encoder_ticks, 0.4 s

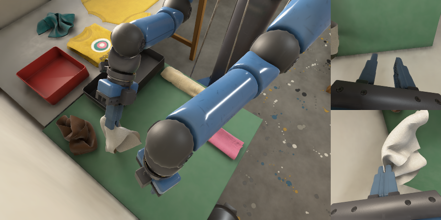R joints -12 21 95 1 -75 -74, 680 -84 1023, 64 16 -75, -77 13 -63, 3. L joints -10 47 53 2 -89 -9, 727 94 996, 20 -7 -98, 33 94 0, 36. Torso joints 745. Base. Camera 763 158 1503, -38 -28 -88, -60 80 1
1911,2288,3131,2060,1197,1212,3,1933,2588,2655,2067,1040,1946,36,745,0,0,2048

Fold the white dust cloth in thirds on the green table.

1909,2286,3129,2059,1200,1212,5,1933,2586,2655,2067,1042,1946,36,748,0,0,2048
